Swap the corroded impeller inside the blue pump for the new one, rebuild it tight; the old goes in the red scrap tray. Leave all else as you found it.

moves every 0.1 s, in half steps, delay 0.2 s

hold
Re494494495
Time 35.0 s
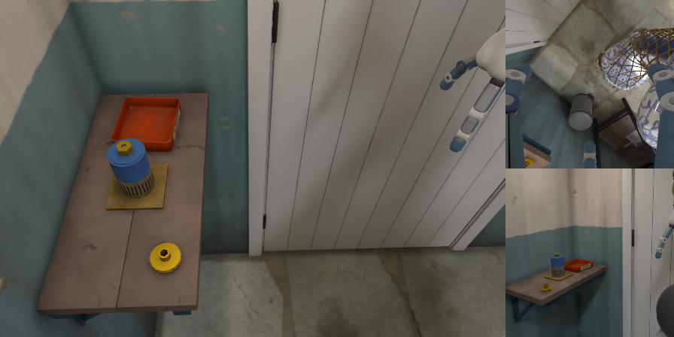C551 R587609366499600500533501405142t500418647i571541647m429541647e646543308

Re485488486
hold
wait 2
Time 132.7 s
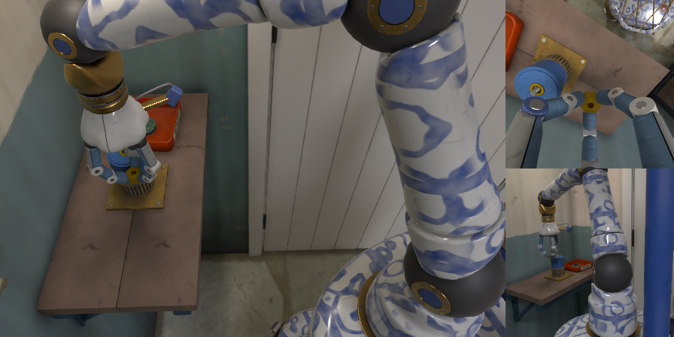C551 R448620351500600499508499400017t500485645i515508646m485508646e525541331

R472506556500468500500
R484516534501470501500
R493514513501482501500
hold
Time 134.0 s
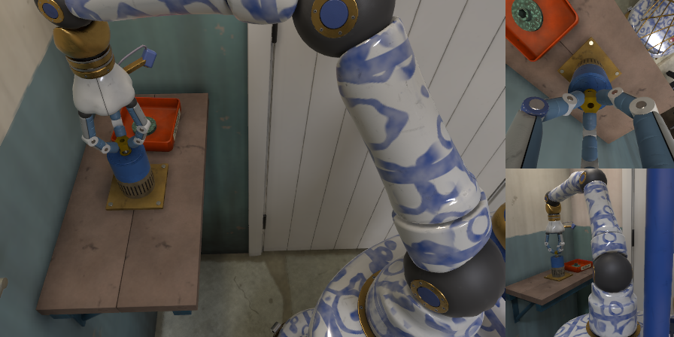C551 R442624364500600499533500406017t500485645i515508646m485508646e519549340

R500506500500544500500
R500502500501584499500
R500500500503600500500
R500500500501604501500m521487486
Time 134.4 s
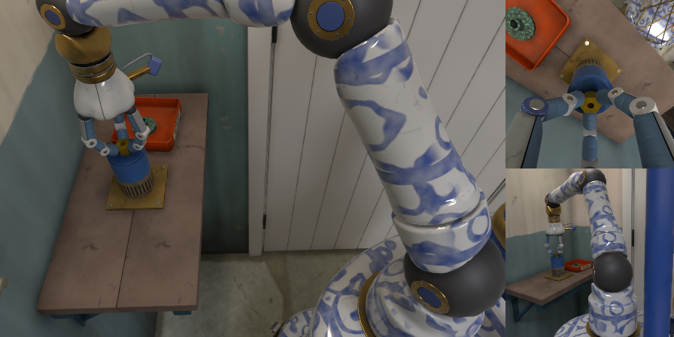C551 R442625364500600500501500400017t500485645i515508646m485509646e518549338

R500500500500604500500
R500500500500604500500
R500500500500604500500
R500500500500606500500
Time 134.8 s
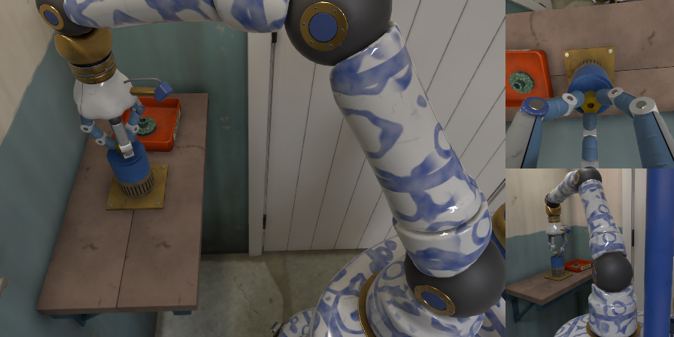C551 R442625364500600500438500422017t500485645i515508646m485508646e517548335

R499500501501606499500
R499500501503604500500
R499500501501604501500
R499500501500606500500
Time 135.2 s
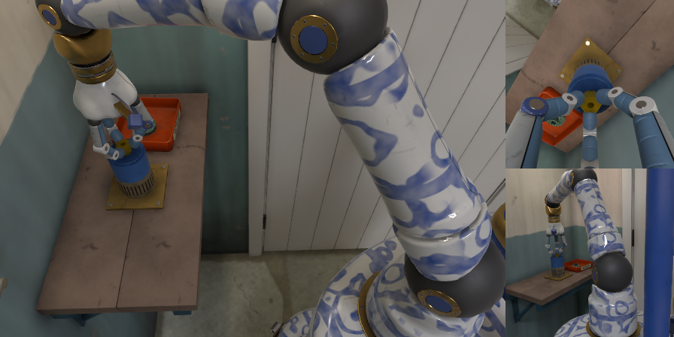C551 R442625364500600500401500489017t500484646i516507646m486508645e515547331

R499500501500604500500e494502492
R499500501503606500500i477489485m520486487
R500500503503604500500
R500500503500604500500
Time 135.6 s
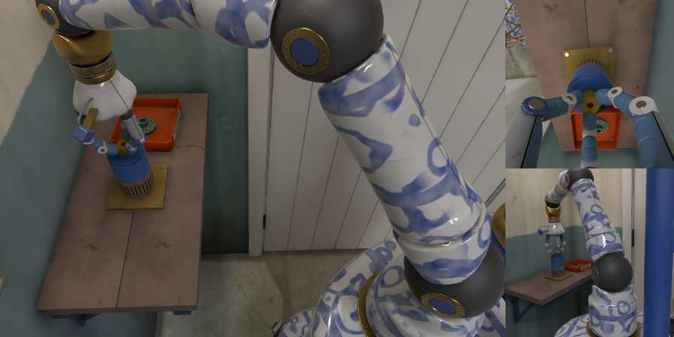C551 R442625364500600500429500571017t500484646i515507646m485508645e513547327

R500500503500604500500
R500500503503606500500
R500500503503606500500
R500500503500604500500
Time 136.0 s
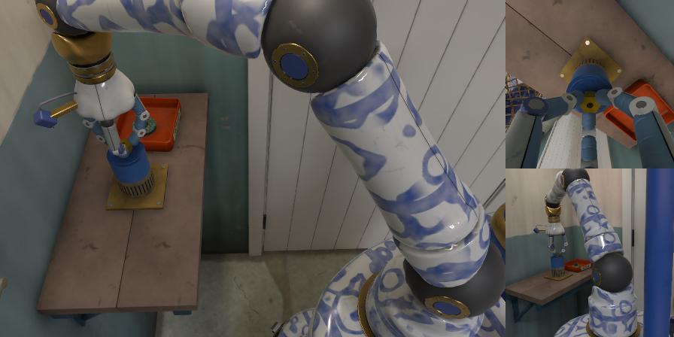C551 R442625364500600500501500600017t500484646i515507645m485507646e511547323

R500500503500606500500
R501500501501606499500
R501500501501604499500i479489487m522488486
R501500501503604500500
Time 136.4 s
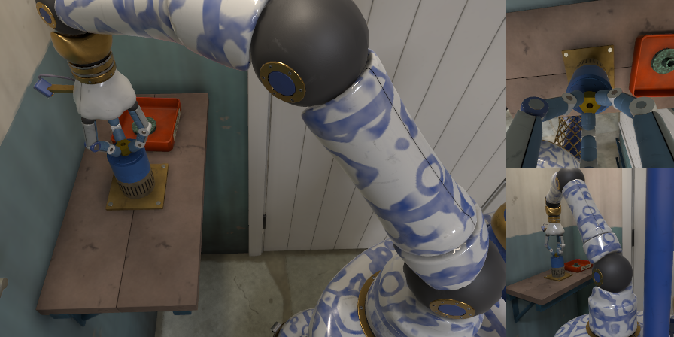C551 R442625364500600499571501570017t500484646i515508645m484507646e509548320

R501498501503604500500e494500489
R501498501501606499500
R501500501500604500500
R501498501500598500500
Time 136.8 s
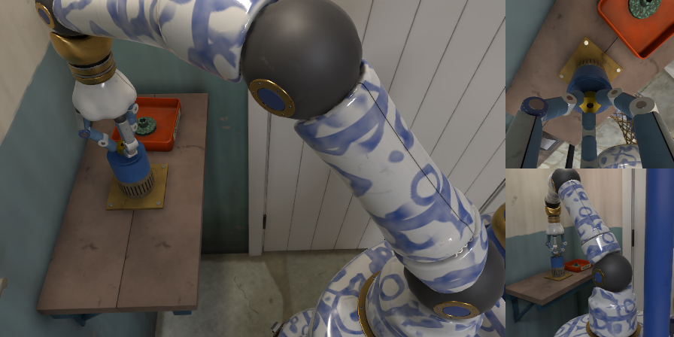C551 R442625364500600500600500499017t500484646i515508646m485508646e507549317

R501498501500562500500
hold
hold
R501498501501500499500
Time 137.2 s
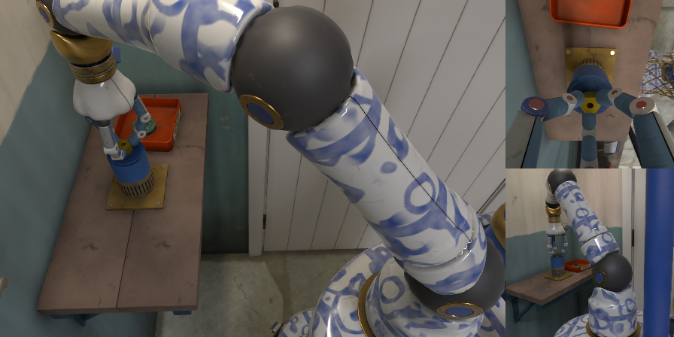C551 R442625364499600499589500454017t500484646i515508646m485508646e506549315

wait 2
Rt500513493i484491490m517490490
R501498501500498500500t500505498i494497497m506497497
R500498500t500499500i501500500m499500500
R501498499500490500500t500499500i501501500m499500500
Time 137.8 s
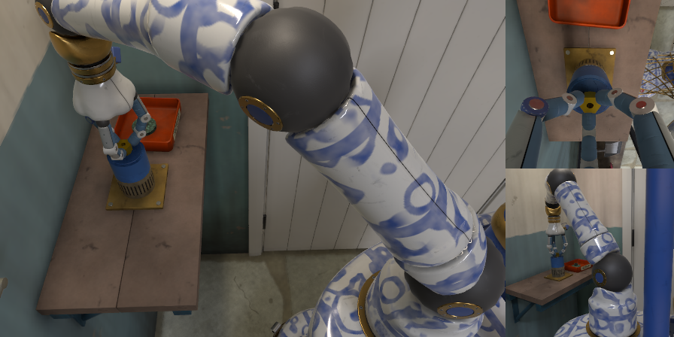C551 R442625364500600500589500453018t500484646i515508646m484508646e505549315

R501500499500452500500t500498500i501501500m499501500
R500500500499410499500t500498500i502501500m499501500
R500500500499392499500t500495500i505502500m496503500
R499500499499390501500t500494500i505502500m496504500
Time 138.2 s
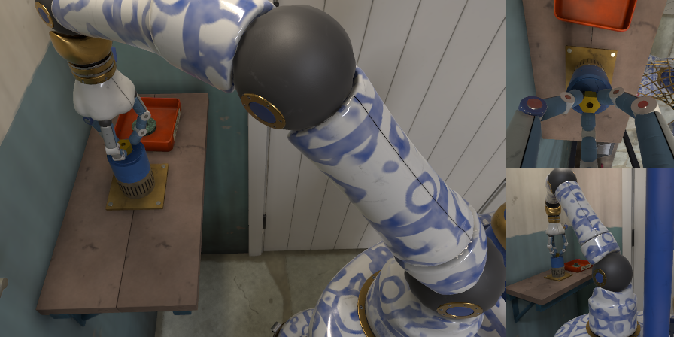C551 R442625364500600500597500477023t500481646i516510646m482509646e506549316

R501498499499388501500t500495500m497504500
R500498500500390500500t500498500m499502500
R500500500500390500500
R500500500497390500500i500501500
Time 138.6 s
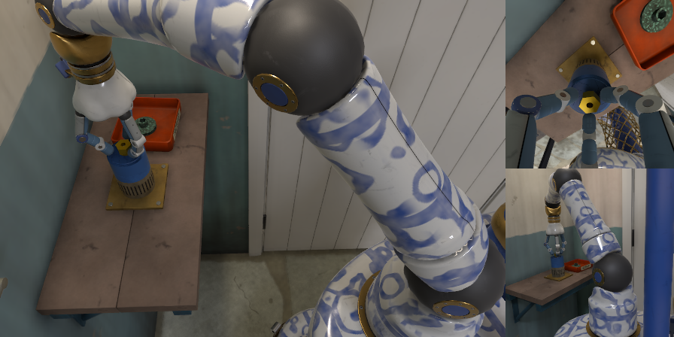C551 R442625364500600500588500548033t500475646i521512646m478512646e508548319

R500500500497390500500
R500500500500388500500
R500500500500388500500
R500498500499390501500
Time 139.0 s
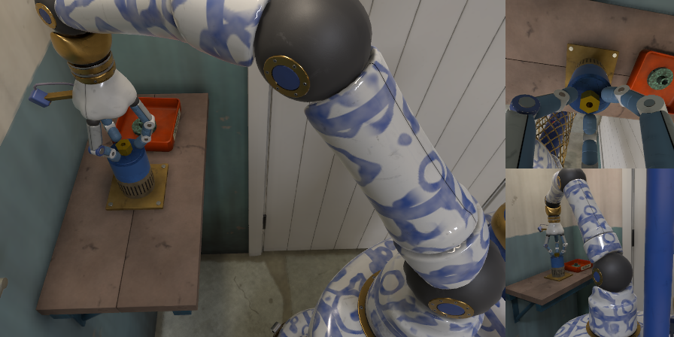C551 R442625364500600500513500599035t500475646i521512646m478513646e511547323

R500500500497390500500e513500524
R500500500499388499500
R499500501500390500500
R500500500500390500500
